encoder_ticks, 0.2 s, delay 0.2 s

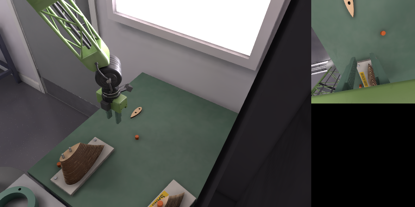R joints -2 35 117 -1 28 -48, 750 18 98, 0 -1 -100, 78 -63 0, 36. Torso joints 605. Camera 816 -636 827, 11 71 -70, 99 -11 4
2030,2446,3380,2038,2367,1496,36,605

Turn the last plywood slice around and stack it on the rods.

1967,2511,3293,2050,2390,1555,36,605
